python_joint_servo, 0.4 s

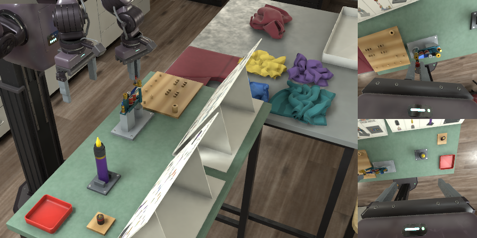R joints 163 36 -146 101 -84 51 129, 442 -289 328, 0 0 -100, 0 -100 0, 110. L joints 130 9 -113 99 -69 37 159, 438 -7 197, 0 1 -100, -33 -94 -1, 11. Torso joints 753. Base. Camera 1134 -1083 1047, -34 69 -63, 90 44 0
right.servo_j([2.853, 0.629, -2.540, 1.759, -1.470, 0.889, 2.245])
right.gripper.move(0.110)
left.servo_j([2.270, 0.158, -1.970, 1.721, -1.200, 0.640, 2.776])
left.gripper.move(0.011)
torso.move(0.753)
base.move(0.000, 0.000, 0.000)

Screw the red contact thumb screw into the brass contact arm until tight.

right.servo_j([2.853, 0.628, -2.541, 1.757, -1.471, 0.890, 2.243])
left.servo_j([2.344, 0.140, -2.056, 1.752, -1.073, 0.688, 2.161])
left.gripper.move(0.006)
